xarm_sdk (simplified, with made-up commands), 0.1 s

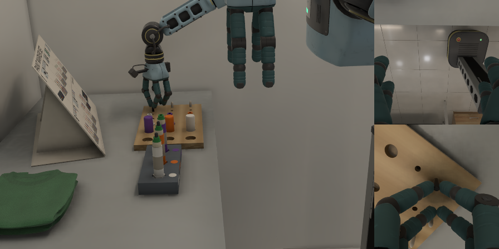R 502 -468 45, 0 0 -100, 59 -80 0, 4, tips 19 -10 130, 19 11 130, -19 8 129, -19 -8 129. L 292 360 377, 0 0 -100, 0 -100 0, 112, tips 19 66 131, 19 -66 131, -19 -66 131, -19 66 131. Base. Camera 362 1048 560, 3 -93 -37, -100 -2 -4
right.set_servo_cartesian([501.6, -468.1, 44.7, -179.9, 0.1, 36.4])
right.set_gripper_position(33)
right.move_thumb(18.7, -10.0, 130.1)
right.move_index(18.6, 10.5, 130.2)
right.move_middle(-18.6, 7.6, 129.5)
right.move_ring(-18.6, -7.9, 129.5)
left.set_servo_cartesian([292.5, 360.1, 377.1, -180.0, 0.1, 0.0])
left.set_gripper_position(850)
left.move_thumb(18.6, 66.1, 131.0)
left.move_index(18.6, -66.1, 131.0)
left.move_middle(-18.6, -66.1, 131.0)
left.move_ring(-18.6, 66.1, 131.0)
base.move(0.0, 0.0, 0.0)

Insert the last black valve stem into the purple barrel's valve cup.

right.set_gripper_position(0)
right.move_thumb(18.7, -3.6, 127.5)
right.move_index(18.6, -0.9, 125.5)
right.move_middle(-18.6, -0.7, 125.1)
right.move_ring(-18.6, 0.3, 125.2)
